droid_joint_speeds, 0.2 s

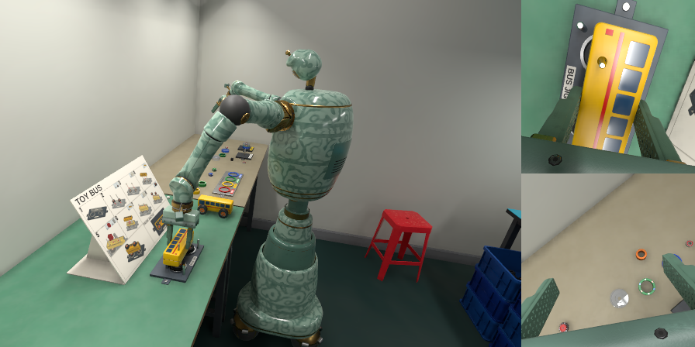R joints 84 13 -58 49 67 -80 -129, 749 -171 327, 64 3 -77, 4 -100 -1, 110. L joints 45 111 -109 94 108 -30 -73, 64 674 77, -6 12 -99, 85 53 1, 53. Torso joints 395. Base. Camera -653 1248 720, 54 -75 -37, -78 -62 12

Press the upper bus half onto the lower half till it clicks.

[0.01, -0.01, 0.00, -0.01, 0.00, 0.00, 0.00, 0.00, 0.02, -0.09, -0.07, -0.08, 0.04, 0.06, -0.05, 0.57, -0.001, 0.000, 0.000, 0.00]
